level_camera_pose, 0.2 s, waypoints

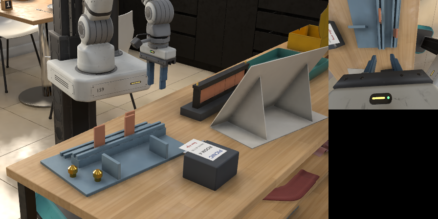R -2 545 1450, 0 100 0, -74 -1 67, 40. Base. Camera 732, 2 40 92, 100 -4 0
R499636613500600500426499567040 B500500500

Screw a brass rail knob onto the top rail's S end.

R491636601499600500427499568040
